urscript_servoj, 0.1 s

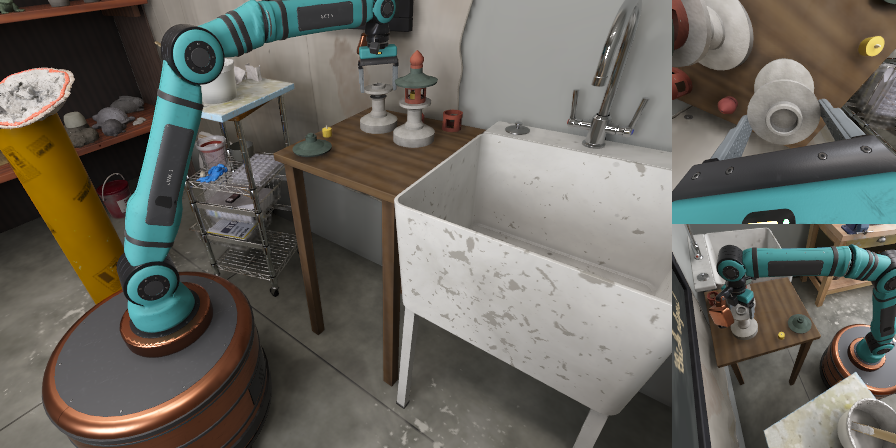R joints 8 23 68 0 88 -58, 882 -115 972, 0 0 -100, -76 64 0, 92. Camera -43 -983 1326, 52 64 -57, 74 -67 -7
servoj([0.1388, 0.4054, 1.1892, -0.0024, 1.5446, -1.0090])
rq_move(42)

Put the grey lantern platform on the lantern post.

servoj([0.1378, 0.4035, 1.2074, -0.0024, 1.5281, -1.0080])
rq_move(64)
